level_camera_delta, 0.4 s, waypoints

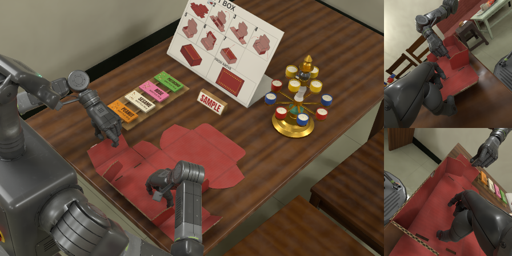R -33 1450 1094, 1 100 -1, -71 2 71, 46, tips 15 4 124, 15 88 125, 6 43 74, -10 40 66, -22 39 60. L -205 1410 1279, 19 97 -17, -69 26 68, 28, tips 16 -18 106, 16 -78 108, 6 -43 75, -10 -40 66, -21 -39 59. Base. Camera 1468, 3 72 69, 100 -5 0

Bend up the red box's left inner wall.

R501511496497500498501t500499500i501502500m500500500r500500500l501500500 L529494469498500500499t500500500i500500500m500500499r500500499l500500500 B500500500
